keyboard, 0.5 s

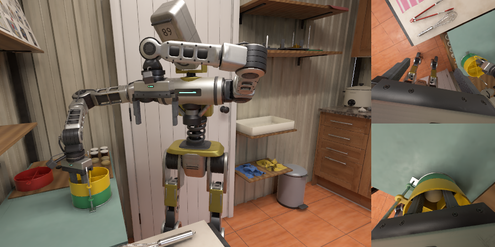R -424 423 730, 0 100 0, -93 0 37, 43. L -94 139 623, 0 100 0, -97 0 24, 110. Base. Camera 503, -1 23 97, 100 3 0

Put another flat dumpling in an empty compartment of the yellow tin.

R> r19 z6
